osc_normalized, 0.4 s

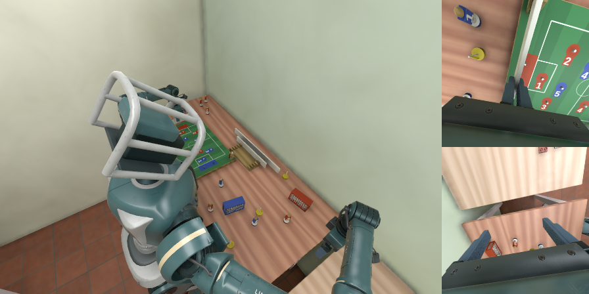R 462 -389 208, 0 0 -100, -100 -3 0, 110. L 345 660 84, 1 0 -100, 1 -100 0, 7. Base. Camera 10 -395 925, 38 59 -72, 85 -53 1

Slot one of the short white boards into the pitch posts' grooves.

[0.000, 0.000, 0.000, 0.000, 0.000, 0.000, -1.00, 0.005, 0.006, -0.042, 0.000, 0.000, 0.000, 1.00, 0.000, 0.000, 0.000]
